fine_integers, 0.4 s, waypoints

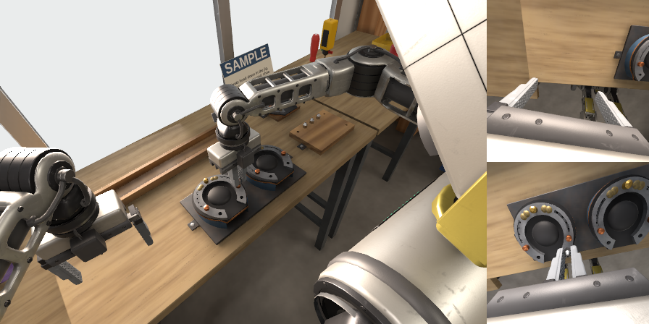R 426 50 102, 0 0 -100, 11 -99 0, 13. L 361 343 167, 0 0 -100, -3 -100 0, 110. Base. Camera 62 246 582, 60 -35 -72, -56 -83 -6
42611,4963,10200,31352,1798,-46,1274,36079,34336,16709,-31400,500,78,11000,0,0,0

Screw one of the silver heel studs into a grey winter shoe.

39965,11926,10187,31378,1898,-21,0,36082,34341,16726,-31410,500,76,11000,-5,-2,-4
